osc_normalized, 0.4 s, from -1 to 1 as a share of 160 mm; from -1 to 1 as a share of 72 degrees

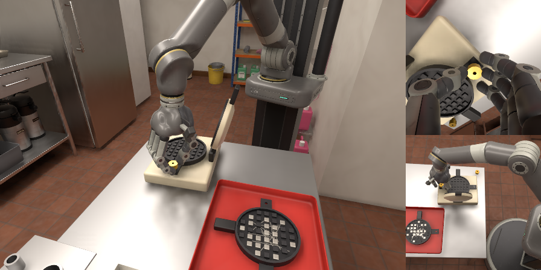R 712 -26 87, 5 -2 -100, 92 -39 5, 23, tips 0 -22 175, 30 18 177, 0 24 178, -30 18 177. Base. Camera 1097 368 497, -69 -51 -51, -60 80 0

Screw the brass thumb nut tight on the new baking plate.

[0.009, 0.011, -0.002, 0.003, 0.001, -0.653, 0.90, 0.000, 0.000, 0.000, 0.000, 0.000, 0.000, 0.000, 0.000, 0.000, 0.000, 0.000, 0.000, 0.000, 0.000, 0.000]
